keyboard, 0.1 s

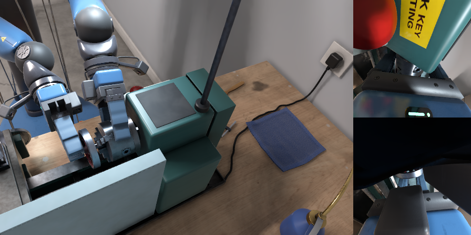R -123 484 286, 52 22 -83, 11 -98 -19, 22. L -51 483 329, 29 56 -77, 29 -82 -49, 81. Camera 682, 11 78 62, 99 -14 0

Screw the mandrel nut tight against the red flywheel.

L> x10
